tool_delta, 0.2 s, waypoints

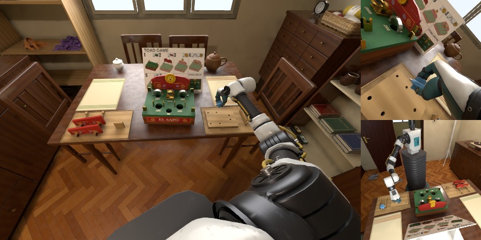R 247 588 626, 0 100 1, -36 -1 93, 11, tips 15 31 124, 24 57 125, 6 57 125, -10 43 56, -22 42 51. Base. Head -30 48. Camera 684, 1 77 64, 100 -1 0

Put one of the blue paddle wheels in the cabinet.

R527508459500500501489t502513496i498491497m500496498r500500500l501499501 B500500500 E501500
